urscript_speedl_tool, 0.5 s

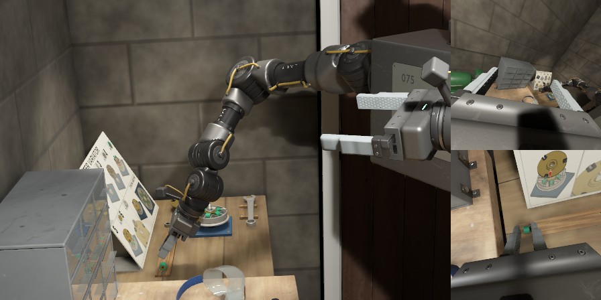R -203 805 1671, -56 83 1, 1 0 100, 23. L 153 270 931, -83 7 56, 53 -22 82, 110. Base. Camera 865, -2 31 95, 100 6 0

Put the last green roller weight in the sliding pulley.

speedl(in_tool([-0.001, -0.001, 0.006, -0.01, 0.00, 0.01]), a=5) # right
rq_move(203) # right
speedl(in_tool([0.000, 0.000, 0.000, 0.00, 0.00, 0.00]), a=5) # left
rq_move(0) # left
set_base([0.000, 0.000, 0.000])
